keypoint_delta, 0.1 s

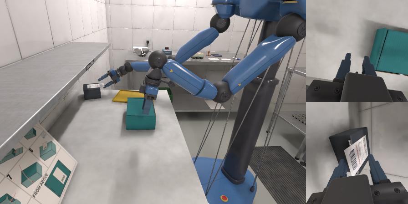R -348 447 1227, -83 48 -29, -45 -88 -16, 52. L -20 377 713, -20 98 -1, -9 0 100, 30. Base. Camera 1387, 1 43 90, 100 -3 0

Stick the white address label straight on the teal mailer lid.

R501500499499499501499499501 L501499500 B500500500
